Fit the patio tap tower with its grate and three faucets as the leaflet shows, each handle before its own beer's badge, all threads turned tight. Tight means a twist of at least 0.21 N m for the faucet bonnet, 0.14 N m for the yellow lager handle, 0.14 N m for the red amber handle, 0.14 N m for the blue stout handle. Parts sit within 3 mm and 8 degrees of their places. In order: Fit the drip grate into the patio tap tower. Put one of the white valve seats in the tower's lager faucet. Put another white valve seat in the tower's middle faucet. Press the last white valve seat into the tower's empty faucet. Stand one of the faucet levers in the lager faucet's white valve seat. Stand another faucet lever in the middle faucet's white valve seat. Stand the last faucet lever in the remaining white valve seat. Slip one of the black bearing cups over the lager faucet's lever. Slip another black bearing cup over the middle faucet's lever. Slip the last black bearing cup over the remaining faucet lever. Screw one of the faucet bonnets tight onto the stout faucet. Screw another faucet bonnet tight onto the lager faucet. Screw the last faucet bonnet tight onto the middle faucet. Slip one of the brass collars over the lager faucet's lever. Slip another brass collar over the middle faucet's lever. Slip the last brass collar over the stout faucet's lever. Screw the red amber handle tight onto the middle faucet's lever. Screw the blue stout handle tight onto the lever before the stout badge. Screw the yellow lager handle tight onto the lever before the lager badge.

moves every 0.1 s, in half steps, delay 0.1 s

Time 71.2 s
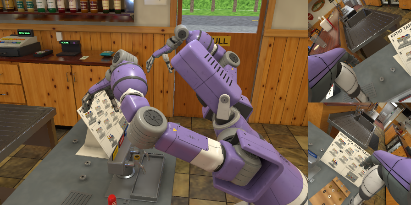C523 R505595571500600500401500513096t515488623i521606624m504606625r487607622e594584571 L448606475500600500599500488096t515512623i521394624m504394625r487393622e494589407

hold
B501500495
B502501482
B505501464
B507502448
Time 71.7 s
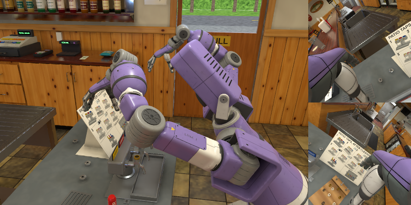C523 R508595574500600500401500516096t515488623i521606624m504606625r487607622e595584571 L448606480500600500599500484096t515512623i521394624m504394625r487393622e493589408

B509502437
B509502431
B509502429
B509502435
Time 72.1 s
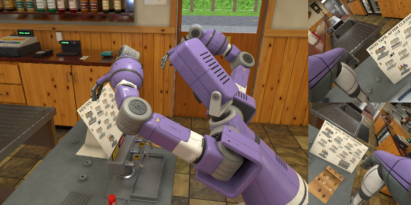C523 R528595586500600500406500533096t515488623i521606624m504606625r487607622e611584568 L451606505500600500594500467096t515512623i521394624m504394625r487393622e483589425

B507502446
B505501462
B502501481
hold
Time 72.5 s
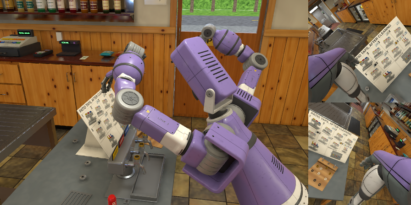C523 R544595594500600500411500546096t515488623i521606624m504606625r487607622e626584564 L457606524500600500589500454096t515512623i521394624m504394625r487393622e477589443

hold
hold
hold
hold
hold
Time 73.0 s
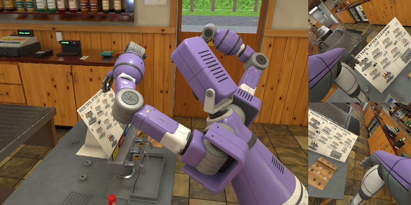C523 R544595594500600500411500546096t515488623i521606624m504606625r487607622e627584563 L457606524500600500589500454096t515512623i521394624m504394625r487393622e477589443

hold
Lt500502500i500497499m500499500
Lt500508496i500490495m500494497r500497499
Lt500516491i500484490m500490493r500492495
Lt501519487i500480486m500482487r500482488
Lt502516487m500482486r500481486
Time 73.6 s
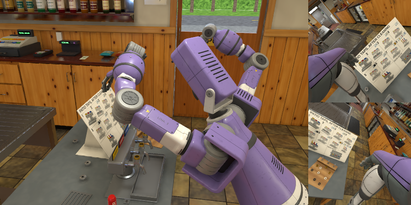C523 R544595594500600500411500546096t515488623i521606624m504606625r487607622e627584563 L457606524500600500589500454096t515520619i521386620m504388622r487390620e477589443

Lt499509492i500491492
Lt497504496i500497496m500494495r500493493
Lt499501499r500497497
Li500503502m500500501r500501501
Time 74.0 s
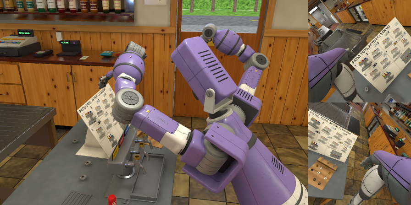C523 R544595594500600500411500546096t515488623i521606624m504606625r487607622e627584563 L457606524500600500589500454096t515536607i521371608m504371609r487371606e477589443

R490494510499498502500 L493504485500492500500t501494506i500509507m500506506r500508507
R474486522500496504500 L483510464499480502500t500488510i500512510m500512510r500511510
R452488542501492507500 L469526435496466503500t500488509i500510508m500512509r500510508
R430500562500490512500 L460544414495456502500t500492505i500505503m500506504
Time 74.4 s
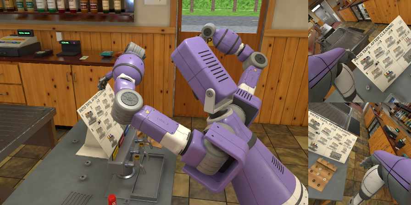C523 R542593596499600500411499545096t515488623i521606624m504606625r487607622e625582564 L456606520500600500592500460096t515531612i521379614m504376614r487377611e476589441

R418518574501488514500 L453556403495450502500t500499502m500501500e483510440
R421530573501488514500 L453562403492448502500t500497500i500506502m500502500e490502440
R438536559500490512500 L455562400492448502500t500505496i500500501m500502501e494498440
R458536539501494510500 L455564400493448501500t500500499e495504443
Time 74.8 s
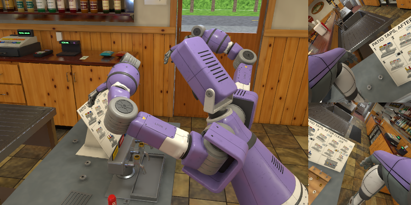C523 R527596609491600499408492537096t515488623i521606624m504606625r487607622e612581569 L447617502498600496600501492096t515523618i521385618m504382618r487382615e472591429

R478524520 L454564402493450501500t500495502i500500499e498504446
R492512507501498503500 L454566402493450501500t500501500i500500499m500499500e498506453
L452566401494448499500t500500501i500499500m500500501e495516459
L453566403494448499500t500493502i500504502m500502500e496516466
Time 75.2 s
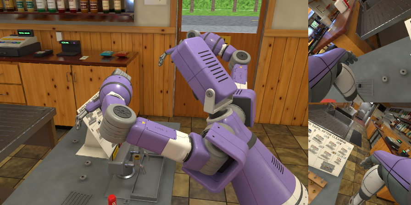C523 R521601615487599499407488534096t515488623i521606624m504606625r487607622e608583571 L437630481500600491596502528096t515521618i521386618m504384619r487382615e471592418

L453568403492450498500t500500499i500498499m500501500e497516469
L453568403492450498500t500501499i500499500e495524472
L454570402493450496500m500499500e497518476
L454572402495450497500t501501500m500499500e494524481
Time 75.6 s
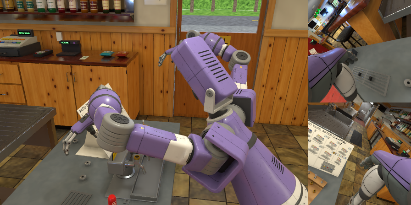C523 R521601615486599499407487534096t515488623i521606624m504606625r487607622e608583571 L428644461505599488580503560096t515521617i521384618m504385619r487382615e471596411

L453568403495450497500t500501500e494526485
L454572404495450497500
L455574407495452497500
L457574408495454497500
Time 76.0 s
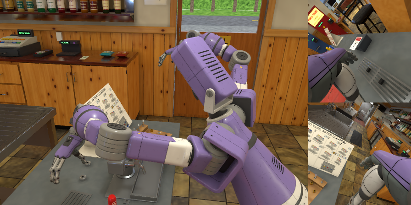C523 R521601615486599499407487534096t515488623i521606624m504606625r487607622e608583571 L418658441513598487554504584096t515523617i521384619m504384619r487382615e469602408

L465564426496462498500
L475550450498474499500
R502500501 L487530474498486499500
L494512490
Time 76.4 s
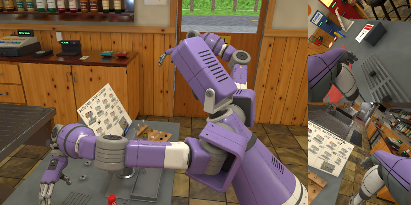C523 R521601615486599499407488534096t515488623i521606624m504606625r487607622e608583571 L411672426519598490529505596096t515523617i521384619m504384619r487382615e467611409

L500502500
hold
hold
L500514500
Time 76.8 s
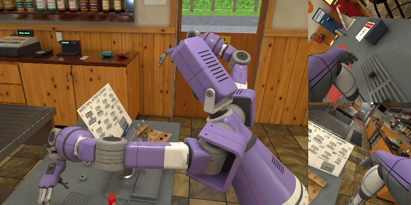C523 R521601615486599499407488534096t515488623i521606624m504606625r487607622e608583571 L411673425519598489527505596096t515523617i521384619m504384619r487382615e467613409

L502536501
L502558501e498518508
L504568502499500502500e498524508
L501566503
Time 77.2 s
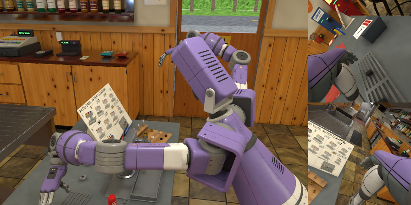C523 R521601615486599499407488534096t515488623i521606624m504606625r487607622e608583572 L411678425519598490527505596096t515523617i521384619m504384619r487382615e467615410

L501558503
L499548502
L500536500
L500522500
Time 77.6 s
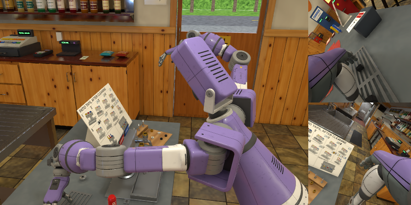C523 R521601615486599499407488534096t515488623i521606624m504606625r487607622e608583571 L411692425518598489527506596096t515523617i521384619m504384619r487382615e466621412

hold
hold
hold
Lt502502501i500506504m500509505
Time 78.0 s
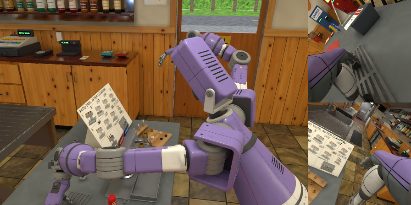C523 R521601615486599499407488534096t515488623i521606624m504606625r487607622e608583571 L411695425518598489527506596096t515523617i521384619m504384619r487382615e466623413

Lt501493504i500515505m500513504
Lt500485506i500515505m500514503
Lt498481505i500511503m500514502
Lt495482503i500516503m500512502
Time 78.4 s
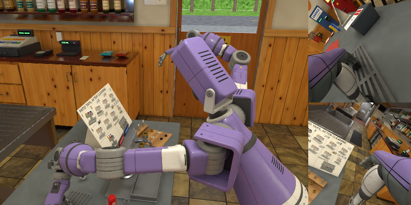C523 R521601615486599499407488534096t515488623i521606624m504606625r487607622e608583571 L411695425518598489527506596096t516517621i521396623m504396623r487382615e466623413

Lt493486502m500513502
Lt491487501
Lt492483502
hold
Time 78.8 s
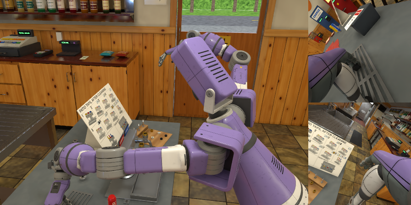C523 R521601615486599499407488534096t515488623i521606624m504606625r487607622e608583571 L411695425518598489526506596096t512515621i521398624m504398624r487382615e466623413

hold
L499488502
L502476505503500499500
L502462513
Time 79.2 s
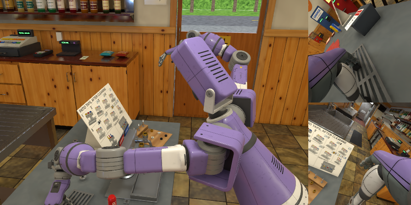C523 R521601615486599499407488534096t515488623i521606624m504606625r487607622e608583571 L411694425518598488526506596096t509515621i521398624m504397624r487382615e466623413

L502458517
L501468514
hold
hold
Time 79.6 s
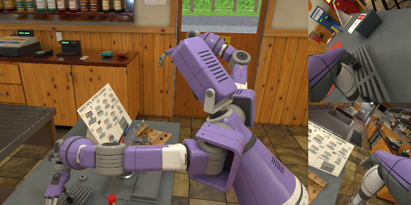C523 R521601615486599499407488534096t515488623i521606624m504606625r487607622e608583571 L412687428518598490526505596096t508514620i522398624m504397625r487382615e466620413

hold
L500470500
L499438502e503466495
L499402502e505448491
L502382501e510440490
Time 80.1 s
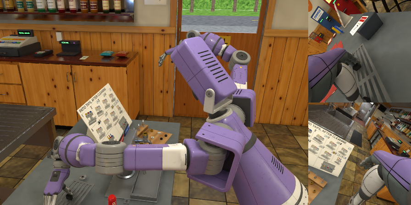C523 R521601615486599499407488534096t515488623i521606624m504606625r487607622e608583571 L411682428518598490526505596096t508514620i522398624m504397625r487382615e466617412

L502368501e510440494
L500366500500500500500e511442501
L500370500e514440508
L502374501e518432517
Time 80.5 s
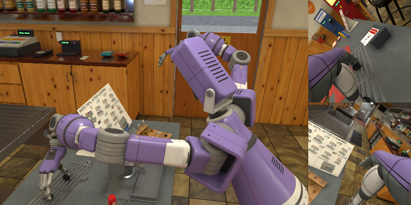C523 R521601615486599499407488534096t515488623i521606624m504606625r487607622e608583571 L412657428518598490526505596096t508514620i522398624m504397625r487382615e468605411

L502400501e518442521
L502428501e516454520
L500460500e511474513
hold
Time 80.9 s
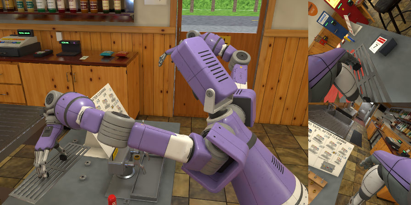C523 R521601615486599499407488534096t515488623i521606624m504606625r487607622e608583572 L412636428518598490526505596096t507514620i522398624m504397625r487382615e471593414

hold
hold
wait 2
B500498501
B500495503
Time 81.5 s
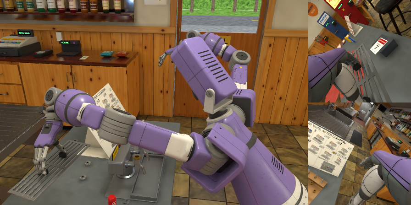C523 R521601615486599499407488534096t515488623i521606624m504606625r487607622e608583571 L412635428518598490527505596096t507514620i522398624m504397625r487382615e472592415

B500491505
B500487507
B501483509
B501480511
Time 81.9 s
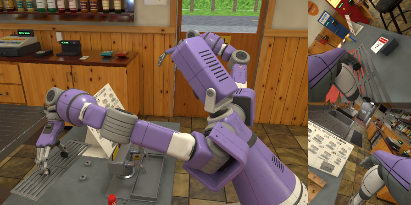C523 R520601617487599499406488533096t515488623i521606624m504606625r487607622e608583575 L413635429518598490525505597096t507514620i522398624m504397625r487382615e474592416

B501477512
B501474514
B501471516
B501468517
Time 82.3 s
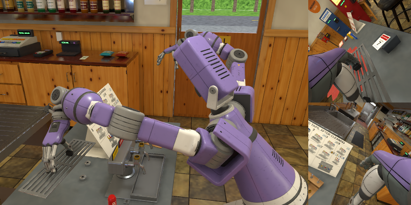C523 R518601623487599498405488530096t515488623i521606624m504606625r487607622e608583584 L418635431518598491522505597096t507514620i522398624m504397625r487382615e479592421

B501466518
B502464519
B502463520
B502461521
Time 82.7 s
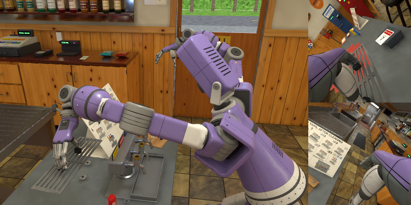C523 R516601632487599498404488525096t515488623i521606624m504606625r487607622e607583597 L425635436519598492517505598096t507514620i522398624m504397625r487382615e486592428

B502460522
B502459523
B502458523
B502459522
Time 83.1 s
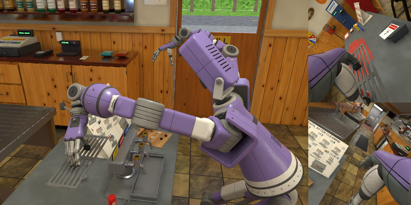C523 R511601642487599497403488519096t515488623i521606624m504606625r487607622e605583613 L433635440519598493511505599096t507514620i522398624m504397625r487382615e495592437

B502459522
B502459522
B502460522
B501462520
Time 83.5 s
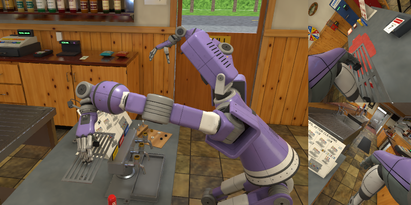C523 R506601652487599496402488513096t515488623i521606624m504606625r487607622e601583630 L441635446520598494505505600096t507514620i522398624m504397625r487382615e503592447

B501464519
B501465519
B502468518
B501471515
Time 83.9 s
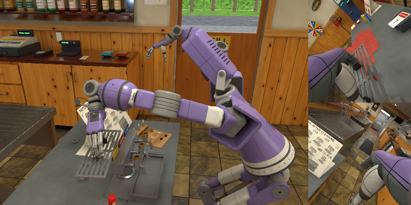C523 R502601661487599495401488507096t515488623i521606624m504606625r487607622e598583644 L449635452520598495499505600096t507514620i522398624m504397625r487382615e510592456

B501474514
B501477513
B501480511
B501483509
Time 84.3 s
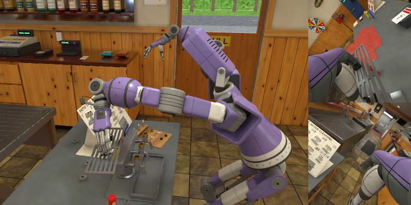C523 R498601668487599495401488503096t515488623i521606624m504606625r487607622e594583654 L453635456520598496495505600096t507514620i522398624m504397625r487382615e514592463

B500487507
B500491505
B500495503
hold
